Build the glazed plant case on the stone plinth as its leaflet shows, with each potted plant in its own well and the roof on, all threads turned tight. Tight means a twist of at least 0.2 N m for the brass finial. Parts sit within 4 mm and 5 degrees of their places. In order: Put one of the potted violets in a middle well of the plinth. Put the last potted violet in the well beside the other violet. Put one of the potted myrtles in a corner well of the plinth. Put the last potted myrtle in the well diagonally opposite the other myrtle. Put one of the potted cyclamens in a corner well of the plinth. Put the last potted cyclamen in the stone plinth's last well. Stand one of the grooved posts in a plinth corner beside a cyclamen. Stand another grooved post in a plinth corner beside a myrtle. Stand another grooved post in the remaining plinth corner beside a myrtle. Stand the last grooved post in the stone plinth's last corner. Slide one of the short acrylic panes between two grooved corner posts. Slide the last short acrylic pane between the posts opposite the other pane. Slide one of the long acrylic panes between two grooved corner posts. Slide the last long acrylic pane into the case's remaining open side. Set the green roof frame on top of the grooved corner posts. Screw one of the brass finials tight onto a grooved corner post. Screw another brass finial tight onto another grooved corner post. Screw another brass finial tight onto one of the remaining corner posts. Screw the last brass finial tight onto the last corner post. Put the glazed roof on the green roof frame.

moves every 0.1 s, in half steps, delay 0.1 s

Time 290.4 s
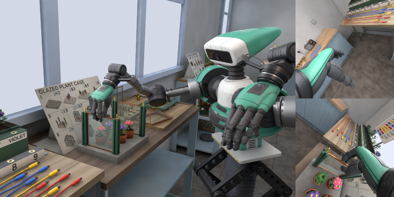C515 R452588512493600494452491413005t514536624i524556625m506556625r490543556l478542551e511583594 L555555402500600500581500559096t515512623i521394624m504394625r487393622l472396602e652541428

R500494500t501498500i500504500m500503500r500499504l501497503
R499478502m500502500r500499503l501498505
R501460503500502500500r500499506e494474500
R501456513500504500500m500501500l500500502
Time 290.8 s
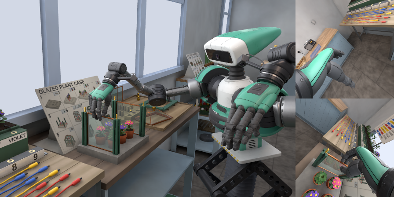C515 R452586512493600494452491413012t515533624i524560625m506560625r490541560l479539555e511582594 L555555402500600500581500559096t515512623i521394624m504394625r487393622l472396602e652541428

R501462529500508500500r500500504l500500502
R498476556500516500500r500500502
R496484576500524500500r500500502l500500502
R496494598501530498500
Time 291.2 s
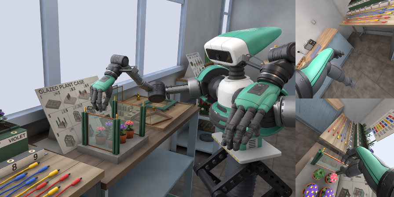C515 R451579520492600494445491417012t515533624i524560625m506561625r490540565l478539558e510579598 L555555402500600500581500559096t515512623i521394624m504394625r487393622l472396602e652541428

R496494609499532497500l501500502
R497494616501532498500
R497494616501534498500
R495494615501534498500
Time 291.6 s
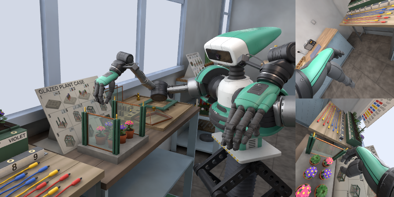C515 R451578542492600496428491431012t515533624i524560625m506561625r490540566l479539560e515581612 L555555402500600500581500559096t515512623i521394624m504394625r487393622l472396602e652541428

R495496615499534497500
R495496615501534498500
R497496616501534498500
R497496616501534498500e541488563
